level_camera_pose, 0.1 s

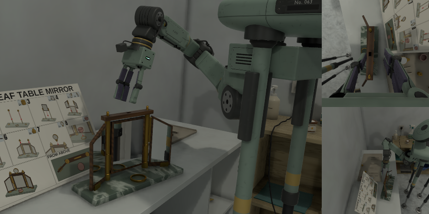R -92 170 950, -22 95 -23, -72 1 70, 46. Base. Camera 428, 1 21 98, 100 -5 0
R477543487478595477428501570046 B500500500

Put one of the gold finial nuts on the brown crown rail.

R473542498483596480426501567046
